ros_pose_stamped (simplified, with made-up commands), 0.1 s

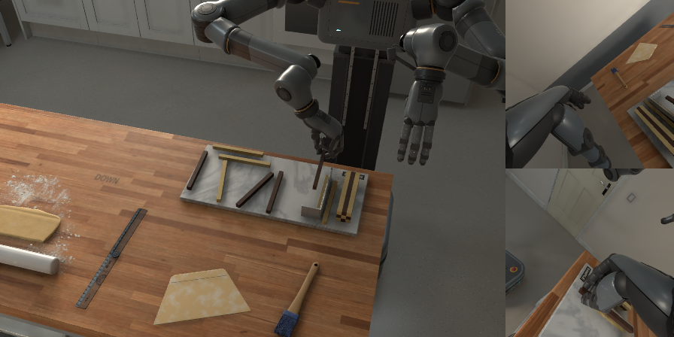R 501 -43 1005, 6 -6 -100, -3 100 -6, 6, tips 17 36 124, 25 59 125, 6 59 125, -13 41 59. L 605 156 1171, 0 0 -100, -100 0 0, 96, tips 17 13 122, 29 -106 123, 6 -107 125, -18 -107 121. Base. Camera 1592 79 1979, -69 -20 -69, -27 96 -2
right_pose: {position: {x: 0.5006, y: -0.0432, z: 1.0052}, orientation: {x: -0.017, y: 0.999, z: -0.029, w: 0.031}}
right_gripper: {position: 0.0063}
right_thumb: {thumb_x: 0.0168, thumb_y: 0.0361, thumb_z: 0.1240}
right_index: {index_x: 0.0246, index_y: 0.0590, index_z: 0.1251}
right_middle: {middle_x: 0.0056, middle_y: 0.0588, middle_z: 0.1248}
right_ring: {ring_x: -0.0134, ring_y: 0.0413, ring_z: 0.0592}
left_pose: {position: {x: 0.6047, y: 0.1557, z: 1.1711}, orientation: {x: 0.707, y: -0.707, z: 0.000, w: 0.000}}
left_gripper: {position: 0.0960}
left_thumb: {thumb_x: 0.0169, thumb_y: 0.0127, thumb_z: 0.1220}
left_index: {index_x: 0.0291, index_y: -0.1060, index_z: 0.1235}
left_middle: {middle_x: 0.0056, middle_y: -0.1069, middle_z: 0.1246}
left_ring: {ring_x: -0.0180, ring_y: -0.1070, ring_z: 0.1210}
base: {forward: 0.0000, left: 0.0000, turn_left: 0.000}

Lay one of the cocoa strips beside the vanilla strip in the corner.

right_pose: {position: {x: 0.4987, y: -0.0394, z: 0.9998}, orientation: {x: -0.011, y: 0.999, z: -0.029, w: 0.032}}
right_gripper: {position: 0.0000}
right_thumb: {thumb_x: 0.0178, thumb_y: 0.0422, thumb_z: 0.1225}
right_index: {index_x: 0.0246, index_y: 0.0560, index_z: 0.1238}
right_middle: {middle_x: 0.0056, middle_y: 0.0553, middle_z: 0.1232}
right_ring: {ring_x: -0.0132, ring_y: 0.0413, ring_z: 0.0592}
left_pose: {position: {x: 0.6050, y: 0.1553, z: 1.1709}, orientation: {x: 0.707, y: -0.707, z: 0.000, w: 0.000}}
